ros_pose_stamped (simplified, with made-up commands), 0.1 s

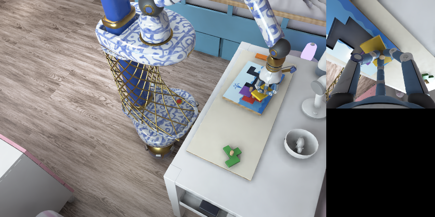R 600 68 782, 0 2 -100, 20 -98 -2, 8, tips 0 -10 146, 13 8 146, -10 6 146. Base. Camera 720 -752 1729, -39 43 -81, 82 57 -10
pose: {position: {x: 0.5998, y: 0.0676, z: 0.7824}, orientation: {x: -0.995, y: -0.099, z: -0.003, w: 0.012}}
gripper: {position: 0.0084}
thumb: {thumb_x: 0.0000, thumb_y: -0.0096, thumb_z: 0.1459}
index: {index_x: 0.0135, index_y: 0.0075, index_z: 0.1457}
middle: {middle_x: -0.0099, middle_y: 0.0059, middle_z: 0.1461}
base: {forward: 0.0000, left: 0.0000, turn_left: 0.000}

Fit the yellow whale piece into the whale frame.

pose: {position: {x: 0.5913, y: 0.1190, z: 0.7750}, orientation: {x: -0.973, y: -0.228, z: -0.005, w: 0.016}}
gripper: {position: 0.0000}
thumb: {thumb_x: 0.0000, thumb_y: 0.0045, thumb_z: 0.1380}
index: {index_x: -0.0049, index_y: -0.0034, index_z: 0.1339}
middle: {middle_x: 0.0093, middle_y: -0.0045, middle_z: 0.1334}
base: {forward: -0.0001, left: 0.0001, turn_left: 0.000}
